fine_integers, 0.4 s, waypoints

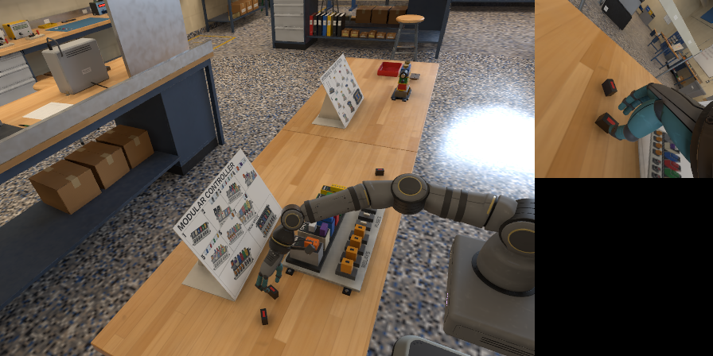R 625 216 55, 0 0 -100, 37 93 0, 30, tips 12 18 104, 17 61 105, 4 61 105. Base. Camera 314 733 889, 40 -70 -60, -89 -44 -7
62477,21570,5462,-5911,-30839,-31,3049,1230,1790,10411,1748,6090,10486,371,6107,10492,0,0,0

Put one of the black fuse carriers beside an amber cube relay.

62387,21650,2402,-5912,-30845,-33,1065,1232,2915,10411,1747,4978,10486,372,4971,10493,-21,-14,-1
